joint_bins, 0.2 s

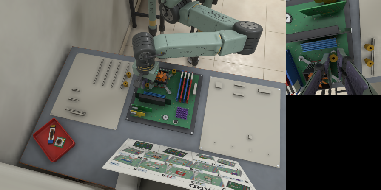R joints -58 105 68 121 65 100 -58, 597 -42 853, 0 0 -100, -18 -98 0, 17. Torso joints 496. Base. Camera 1014 102 1681, -40 -16 -90, -24 97 -7

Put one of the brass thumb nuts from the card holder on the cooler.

129 124 128 129 131 130 150 1 128 128 128 128
